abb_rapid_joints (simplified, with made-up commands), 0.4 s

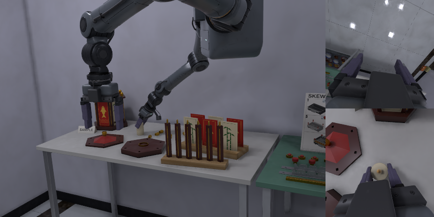R joints -5 51 -8 53 -21 -11 66, 401 -715 63, 50 -28 -82, -49 -87 0, 44. L joints 115 55 -128 112 -69 7 -147, 440 330 361, 0 0 -100, 94 -34 0, 94. Torso joints 627. Base. Camera 269 1317 628, -1 -97 -23, -100 2 -5
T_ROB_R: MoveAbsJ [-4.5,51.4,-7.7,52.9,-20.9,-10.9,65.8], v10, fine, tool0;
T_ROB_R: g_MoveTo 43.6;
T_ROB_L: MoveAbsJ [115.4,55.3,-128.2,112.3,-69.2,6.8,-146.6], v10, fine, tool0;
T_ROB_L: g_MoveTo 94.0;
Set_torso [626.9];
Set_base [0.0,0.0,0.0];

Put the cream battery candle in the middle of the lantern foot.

T_ROB_R: MoveAbsJ [-12.5,55.9,-5.7,64.3,-21.7,-12.4,70.4], v150, fine, tool0;
T_ROB_R: g_MoveTo 34.5;
T_ROB_L: MoveAbsJ [115.3,55.4,-128.2,112.3,-69.2,6.8,-146.7], v10, fine, tool0;
